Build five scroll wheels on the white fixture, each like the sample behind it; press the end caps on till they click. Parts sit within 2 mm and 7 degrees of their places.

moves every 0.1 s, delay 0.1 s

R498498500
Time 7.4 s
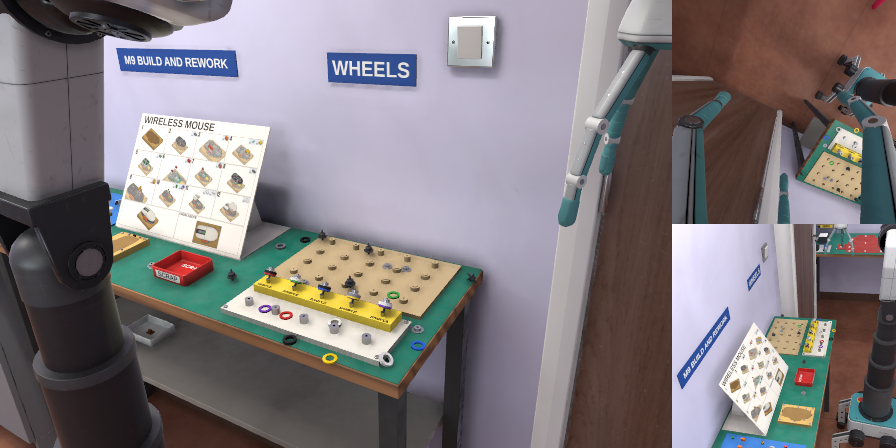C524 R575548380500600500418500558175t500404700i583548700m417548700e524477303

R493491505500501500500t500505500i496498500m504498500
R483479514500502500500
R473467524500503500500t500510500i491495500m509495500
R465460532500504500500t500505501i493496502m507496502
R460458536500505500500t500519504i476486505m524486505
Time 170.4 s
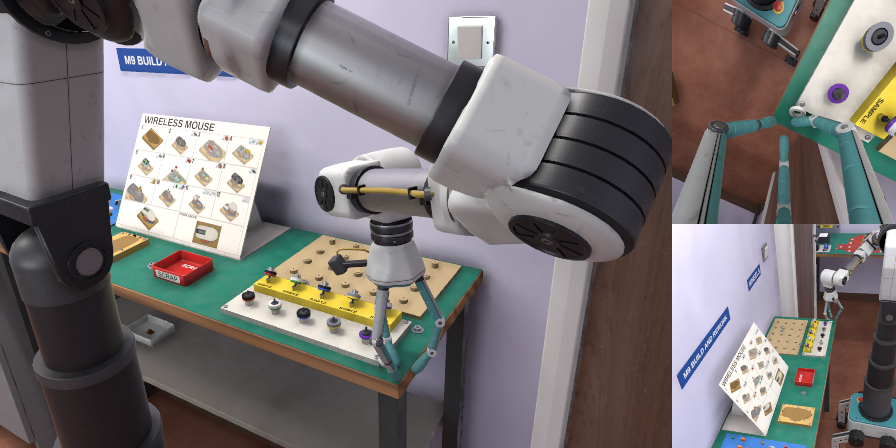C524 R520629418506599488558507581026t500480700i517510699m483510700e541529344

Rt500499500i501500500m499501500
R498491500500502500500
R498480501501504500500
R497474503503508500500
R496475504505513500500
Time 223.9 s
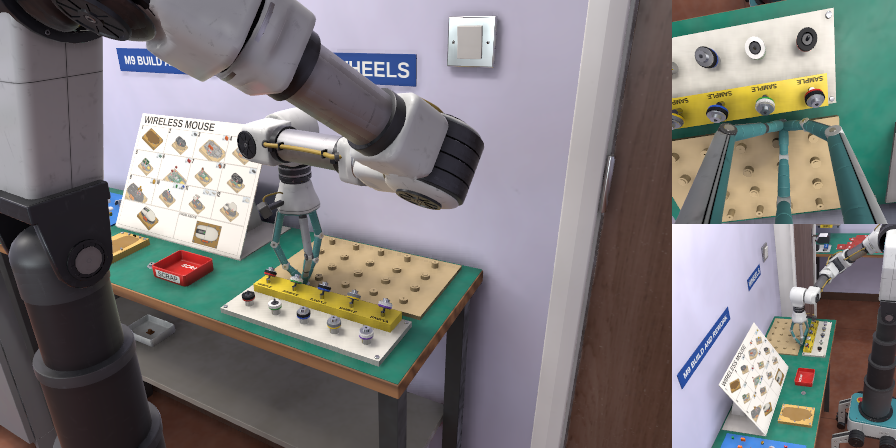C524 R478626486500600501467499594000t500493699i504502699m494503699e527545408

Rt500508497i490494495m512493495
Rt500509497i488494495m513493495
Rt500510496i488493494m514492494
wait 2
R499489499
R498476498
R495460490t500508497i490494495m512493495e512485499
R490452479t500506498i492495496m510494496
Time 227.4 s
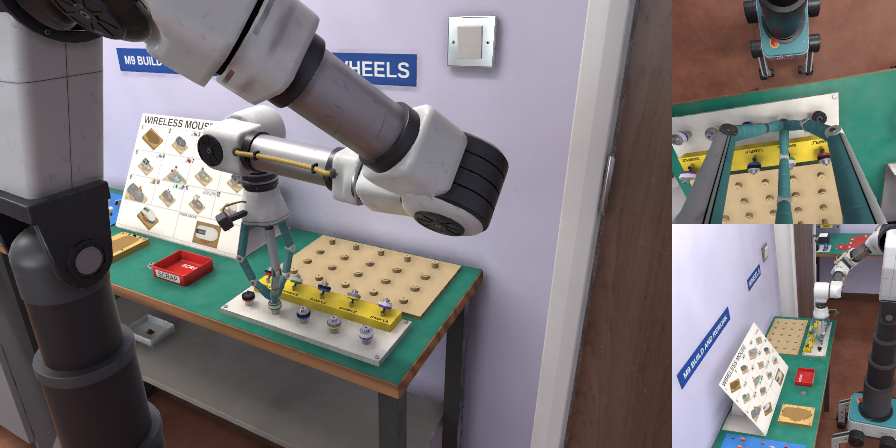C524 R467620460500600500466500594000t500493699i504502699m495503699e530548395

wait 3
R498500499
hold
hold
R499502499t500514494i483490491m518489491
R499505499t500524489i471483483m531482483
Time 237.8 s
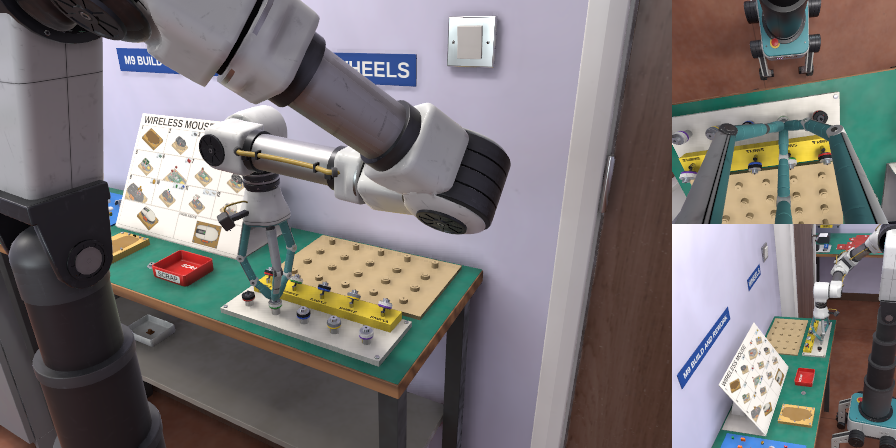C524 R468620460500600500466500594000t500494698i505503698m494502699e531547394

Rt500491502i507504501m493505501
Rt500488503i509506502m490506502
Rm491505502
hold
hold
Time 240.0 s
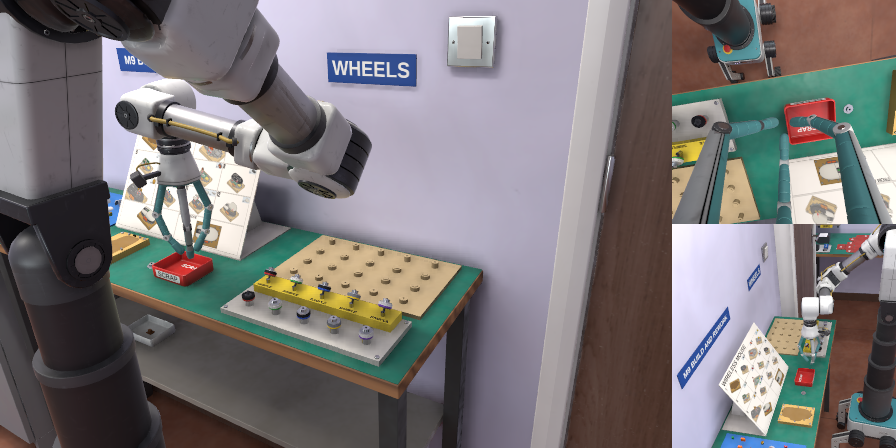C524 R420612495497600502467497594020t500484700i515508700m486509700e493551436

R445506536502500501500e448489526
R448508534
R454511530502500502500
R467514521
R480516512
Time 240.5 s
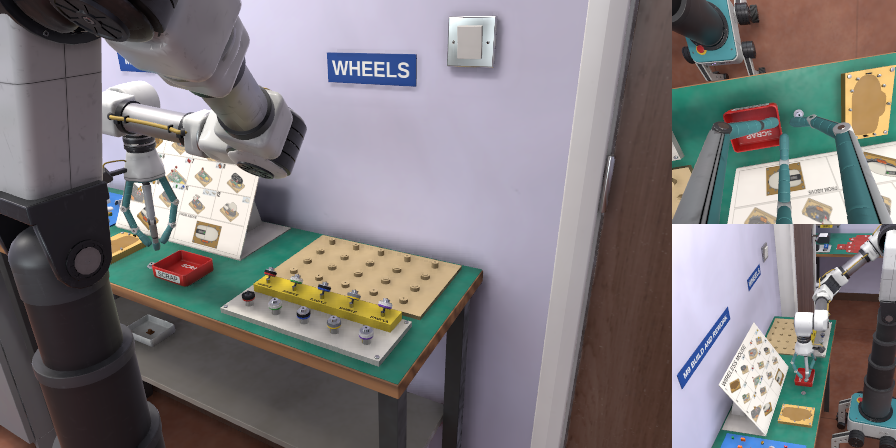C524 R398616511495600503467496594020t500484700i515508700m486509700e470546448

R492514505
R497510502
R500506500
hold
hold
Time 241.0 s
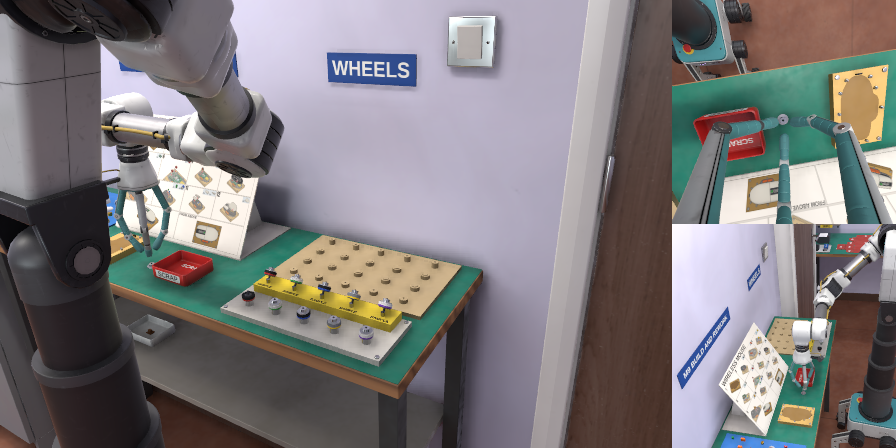C524 R393621515494600504467495594020t500484700i515508700m486509700e464547449

R500499499
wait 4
R501499498
hold
hold
hold
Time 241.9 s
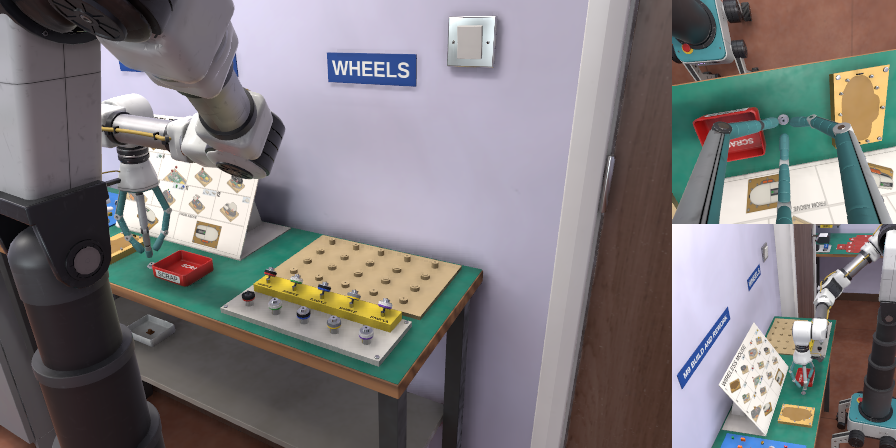C524 R394622514494600504467494594020t500484700i515508700m486509700e465547448

hold
R499505500
R500511500
R499516499
R499516499
R499513499
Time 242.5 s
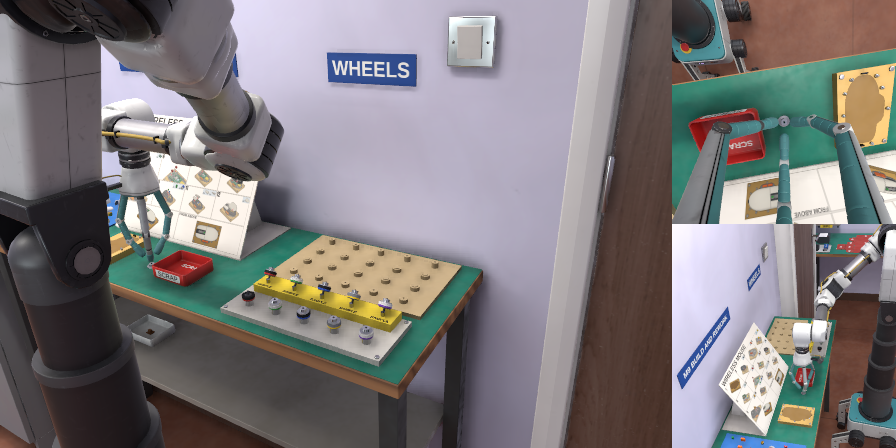C524 R394625514494600504467494594020t500484700i515508700m486509700e464548448

R500508500
R500504500
hold
R499500499
Rt500504500i497498500m503498500
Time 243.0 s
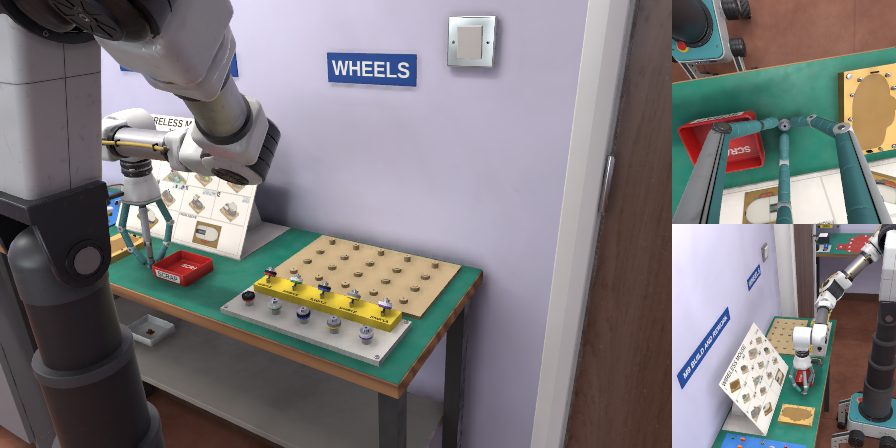C524 R394629515494600504467494594020t500484700i515508700m486509700e463549447

Rt500506500i495497500m505497500
Rt500506500i495497500
Rt500506500i495497500m505497500
Rt500506500i495497500m505497500
Rt500506500i495497500m505497500
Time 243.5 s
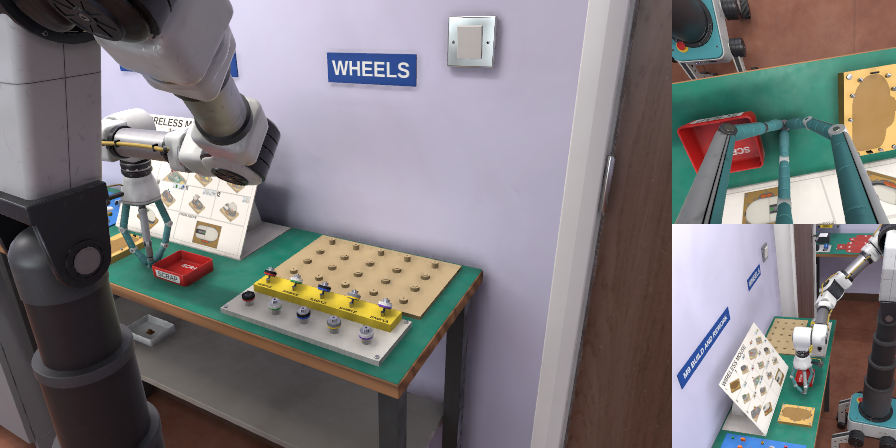C524 R393629514494600504467494594007t500491700i509505700m491506700e463549447

Rt500504498i495497498m504497498
Rt500507496i491495495m509494495
Rt500510496i488493495m512493495
Rt500510497i487493495m512493495
Rt500510497i486492495m514492495
Rt500511496i484491493m515491494
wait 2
R500489499
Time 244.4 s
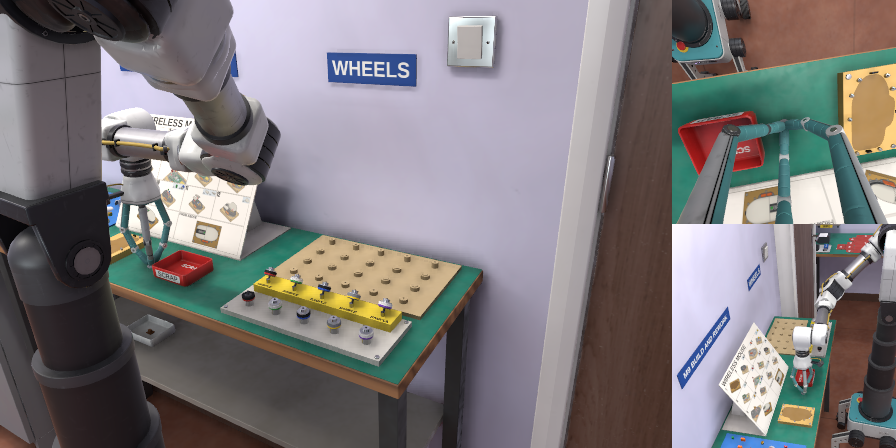C524 R393628514494600504467494594000t500496699i506503700m494504699e463549447

R502477497
R512465491500499499500e522492504
R524462482
R537464473499500498500
R545471467
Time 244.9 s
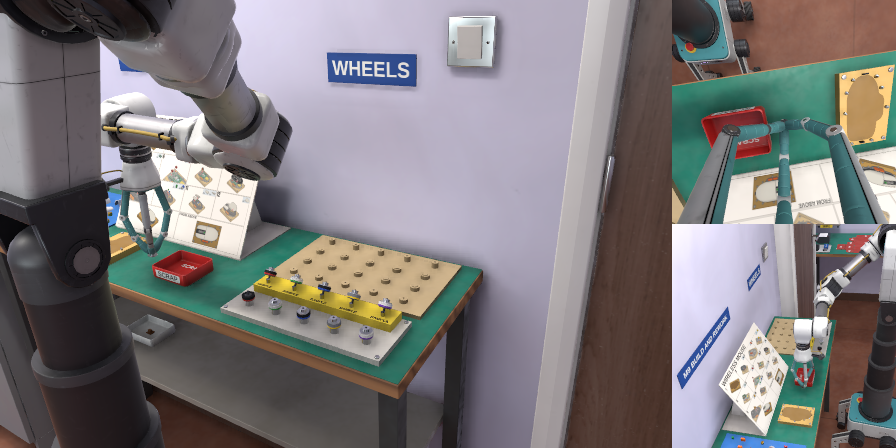C524 R397619512495600504466494594000t500496699i506503700m494504700e469547448

R550477463
R552482462498500499500
R553486461498500498500
R553489461e552500473
R553491461498500498500e553496472
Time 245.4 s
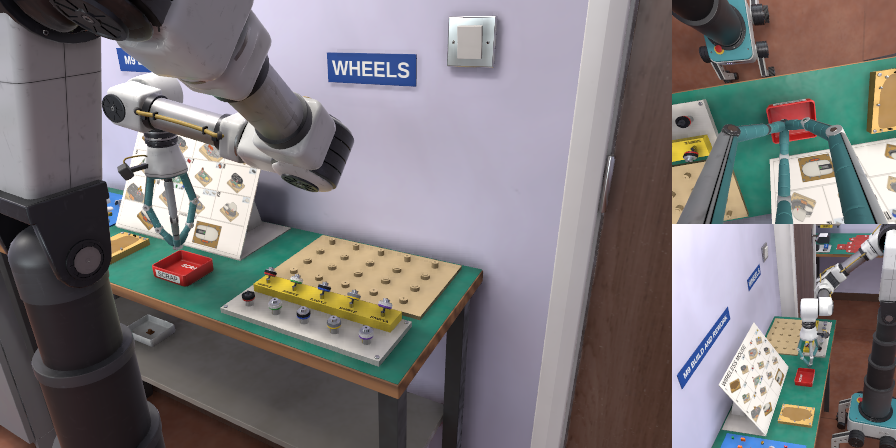C524 R418609496496600503467496594000t500496699i506503700m494504700e492550438

R553493461498500498500e557485474
R553496461498500498500e556483471
R552498461498500498500e552485466
R550501463498500498500
R545504466
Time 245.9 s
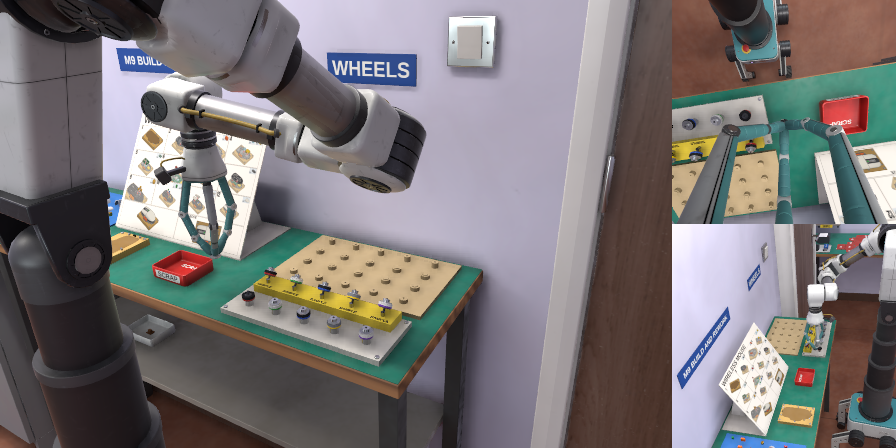C524 R441607479498600502466498594000t500496699i506503700m494504700e515546424

R533509475
R520512484499500499500
R509512492
R502510497
hold
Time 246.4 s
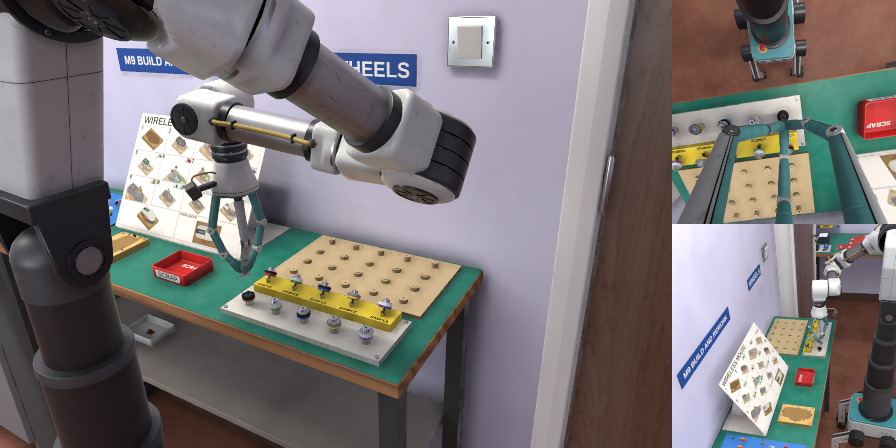C524 R454611468500600500466500594000t500496699i506503700m494504700e525545411

R499502500
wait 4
R498499500
hold
hold
R498504500
R499509500
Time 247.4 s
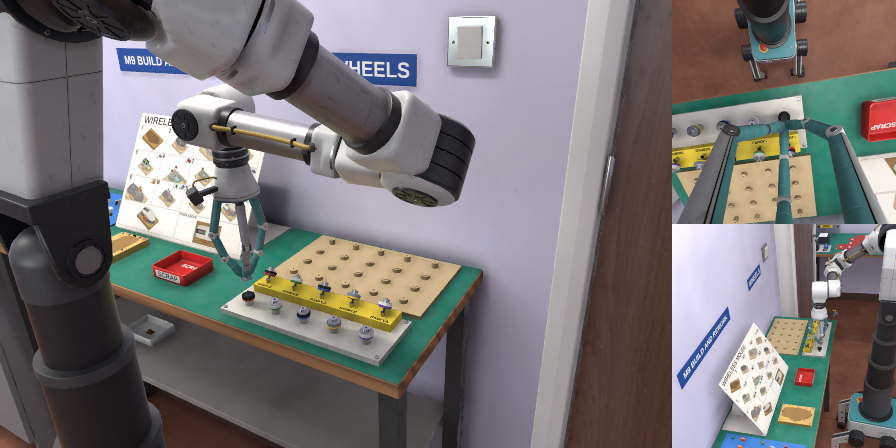C524 R454612468500600500466500594000t500496699i506503700m494504700e525545411

R499513500
R499512500
R499510499
R498508500
R499507500
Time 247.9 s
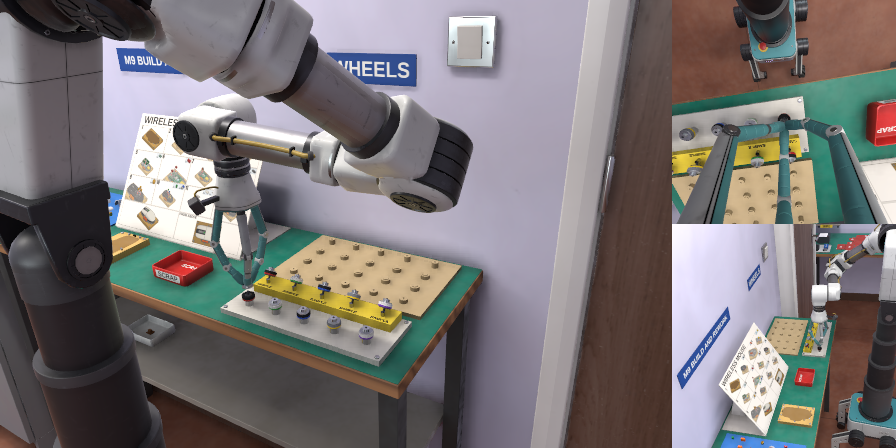C524 R454617468500600500466500594000t500496699i506503700m494504700e524547410

R499506500
R499504500
R499503499
hold
hold
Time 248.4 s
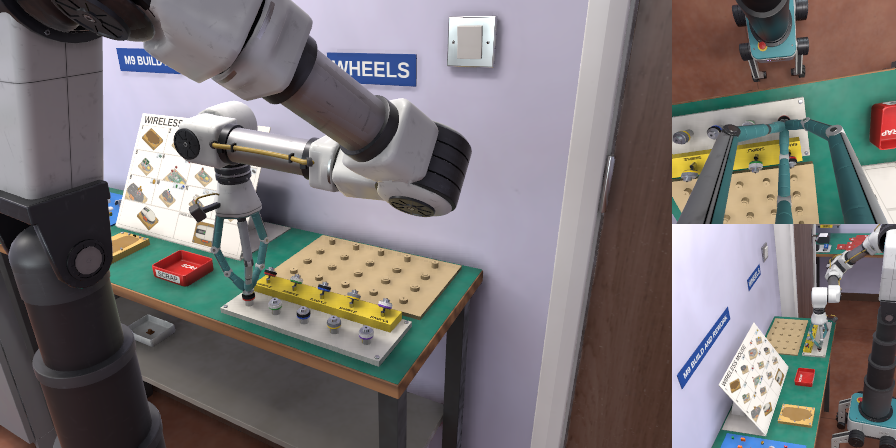C524 R454620468500600500466500594000t500496699i506503700m494504700e524548409

hold
R498502500t500515494i480489491m519489491
R498504500t500524489i468482483m531482483
R498506500t500533484i458476474m541476474
R499508500t500533483i458476473m541476473
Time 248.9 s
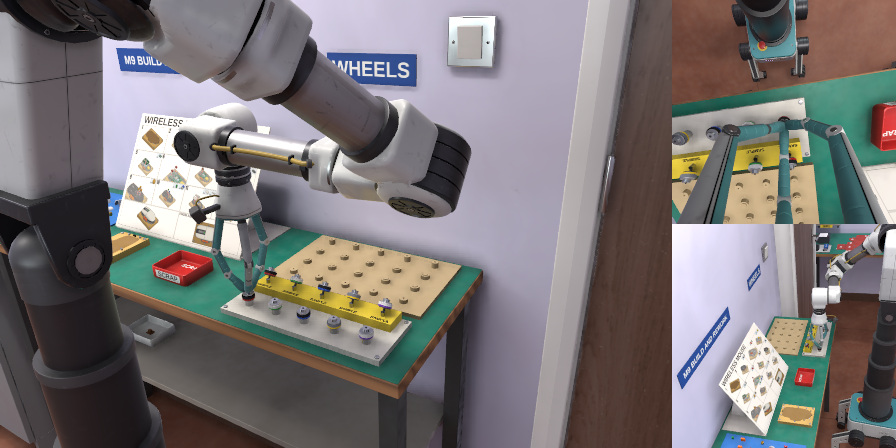C524 R454620468500600500466500594000t500496699i506503700m494504700e524548409

R499510500m542476473
R499513500
R499514500
R499515500
hold
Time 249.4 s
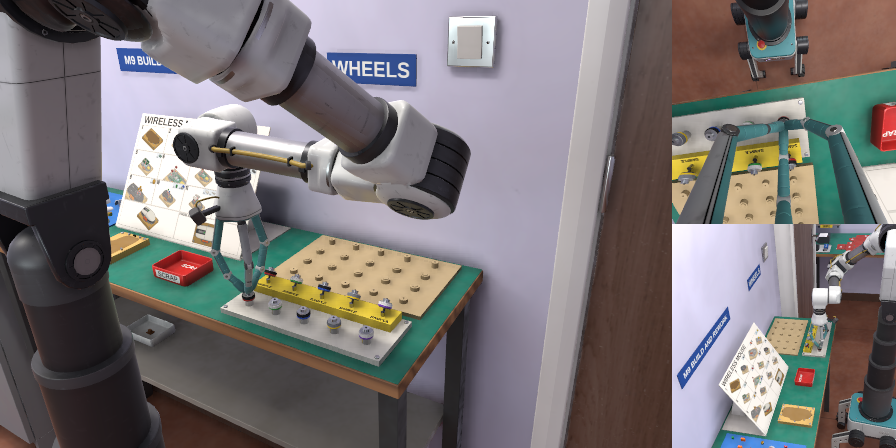C524 R454621468500600501466499594000t500495699i506503699m494503699e524548409

hold
R499511499
R499507499
R499503499
R499500499
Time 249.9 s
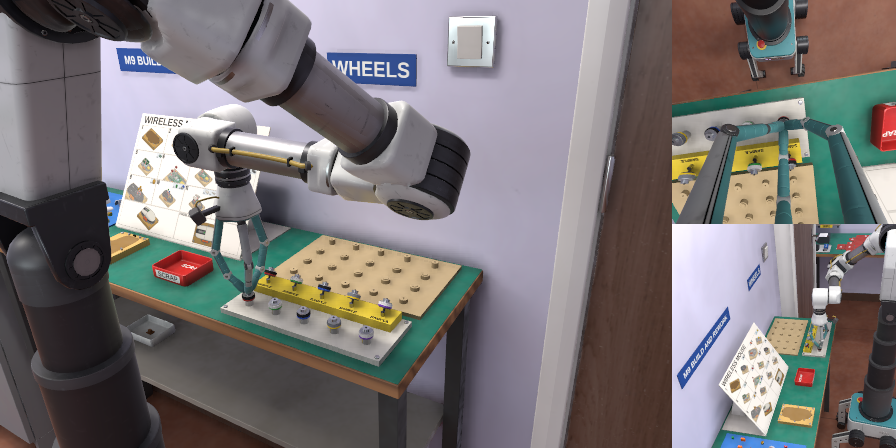C524 R454621468500600501466499594000t500495699i506502699m494503699e523548409

R499498499
R499496499
R499494499
R499494499
hold
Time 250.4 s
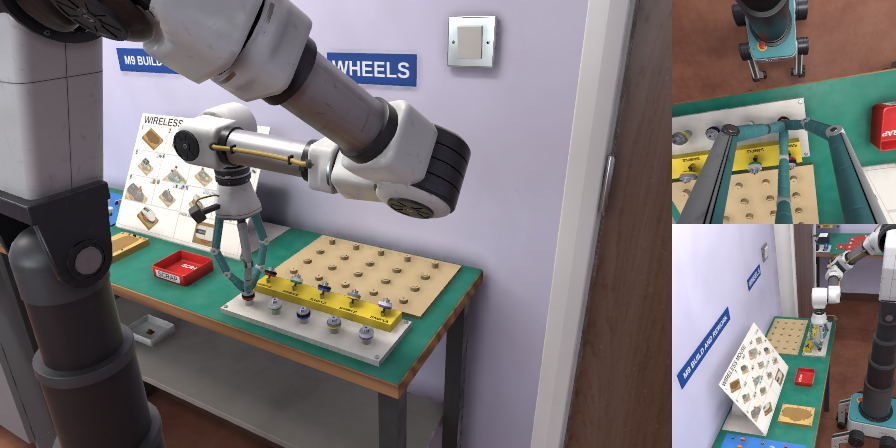C524 R454620468500600500466500594000t500496698i506503699m494503699e524548409

hold
hold
R499501500
R499502500
R499503500
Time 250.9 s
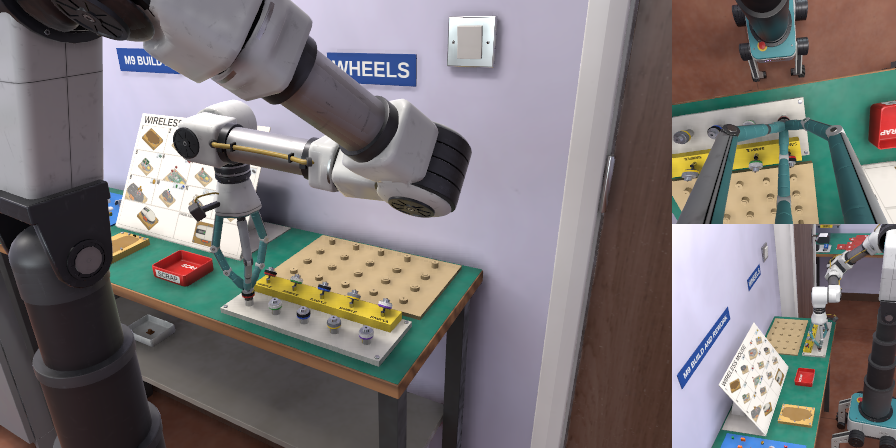C524 R454619468500600500466500594000t500496698i506503699m494503699e524548409

R499503499i459476474m541476474
Rt500523489i469482482m531482482
R499501499t500503497i491494494m510495494
Rt500489501i507504500m494504500
Rt500487501i509505500m491506500
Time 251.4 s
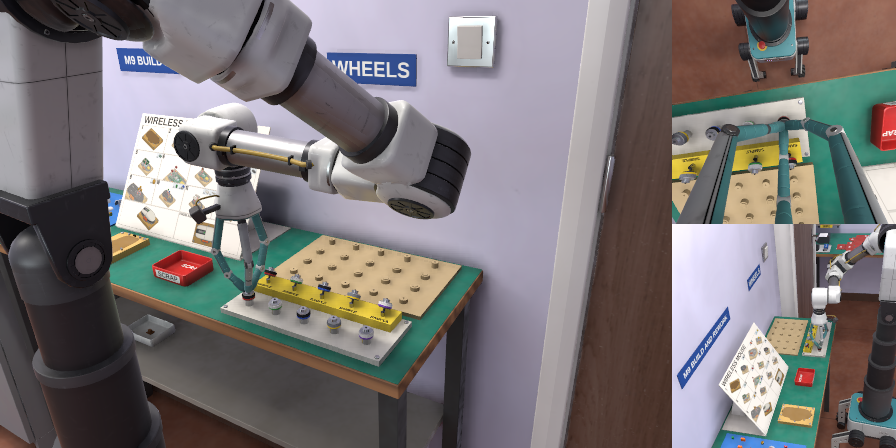C524 R454620468500600500466500594000t500496698i506503699m494503699e524548408

Rt500489502
Ri504503501m495503501
hold
hold
hold
R499484501t500494500i506503500m495503500e505492505
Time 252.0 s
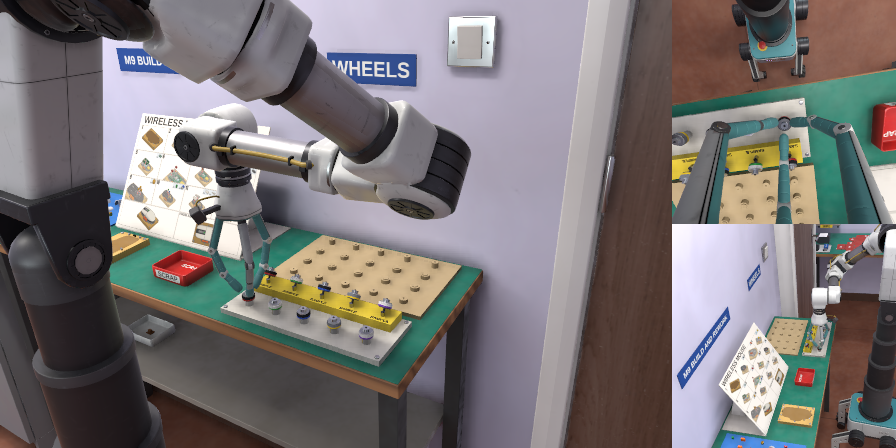C524 R454620468500600500466500594021t500483699i514509699m485508700e524548408

R500468502t500488500i510506500m490506500e507486509
R504453508t500484500i514508500m486508500e510479513
R508448513t500486500i512507500m488507500
R511449518t500492500
R511455519i504502500e511470517
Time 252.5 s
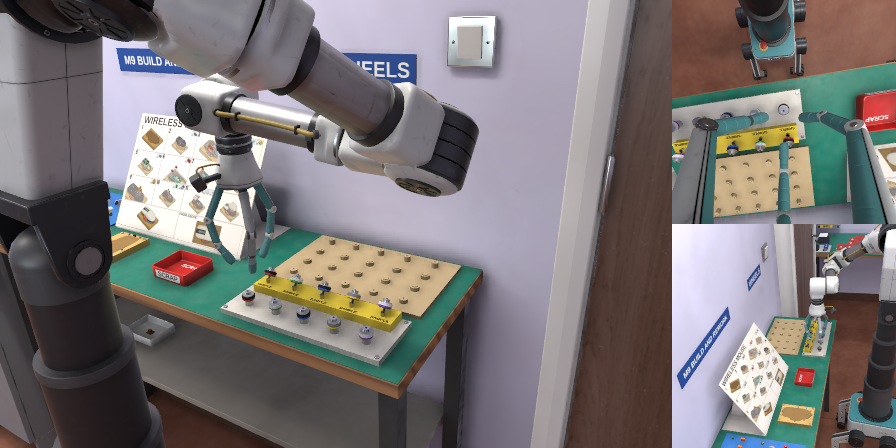C524 R457605471500600500466500594056t500465699i529517700m471517700e526543412

R508470513e509475512
R504484507
hold
hold
hold
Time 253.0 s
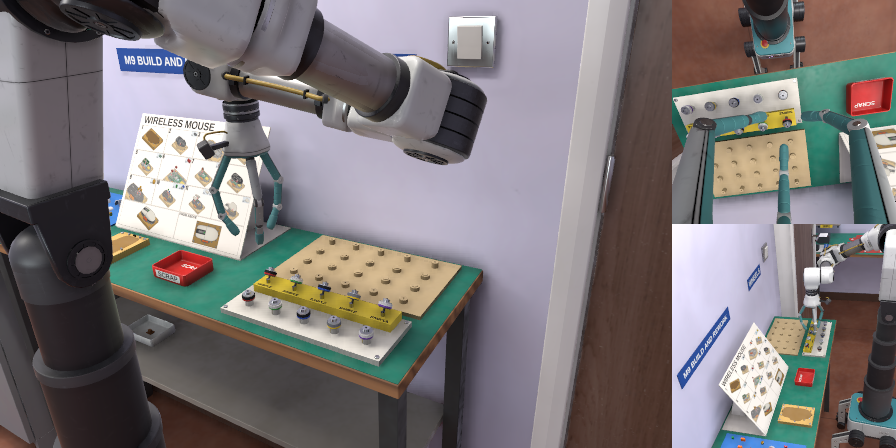C524 R460595475500600500466500594059t500464699i531518700m469518700e529534417

hold
hold
hold
hold
hold
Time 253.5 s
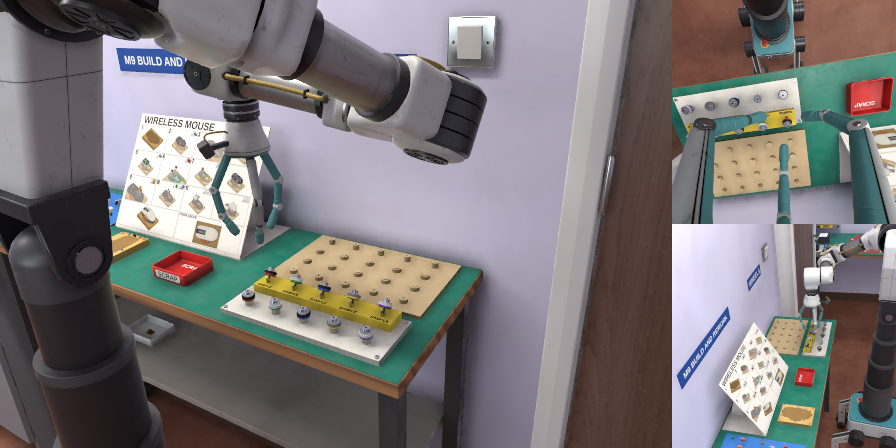C524 R460595475500600500466500594059t500464699i531518700m469518700e529534417

hold
hold
hold
hold
hold
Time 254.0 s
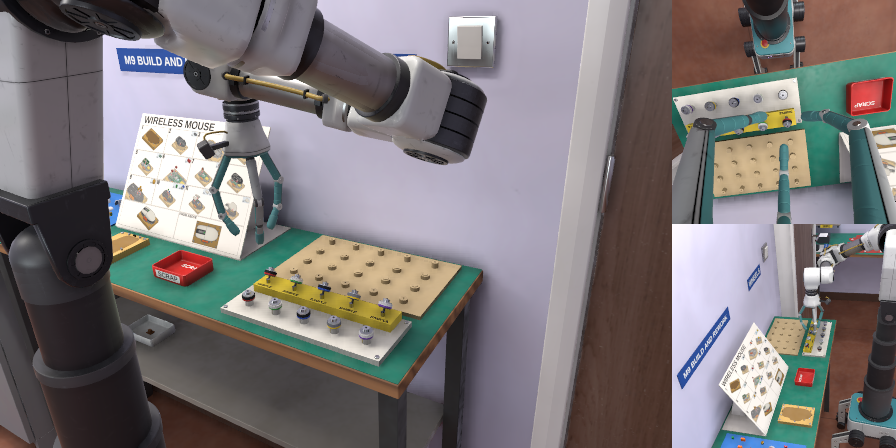C524 R460595475500600500466500594059t500464699i531518700m469518700e529534417

done
